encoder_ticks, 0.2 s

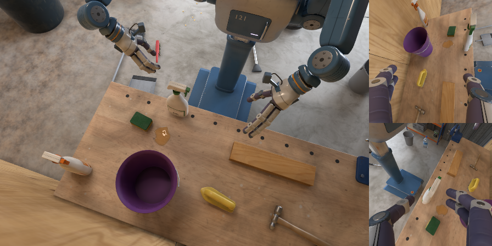R joints 165 38 94 1 -81 -39, 472 -285 384, -13 63 -77, 87 44 22, 62, tips 0 -40 146, 12 39 147, -12 39 147. L joints 168 -5 102 48 -48 -27, 586 84 427, 39 -49 -78, -91 -8 -41, 126, tips 0 75 145, 12 -74 147, -12 -74 147. Torso joints 830. Camera 898 -25 1059, -33 -11 -94, -32 95 0
3926,2484,3114,2055,1124,1606,62,0,-40,146,12,39,147,-12,39,147,3965,1987,3213,2592,1505,1736,126,0,75,145,12,-74,147,-12,-74,147,830

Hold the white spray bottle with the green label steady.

3921,2526,3162,2074,1191,1682,62,0,-41,146,12,39,147,-12,39,147,3966,1986,3213,2592,1505,1736,126,0,75,145,12,-74,147,-12,-74,147,830
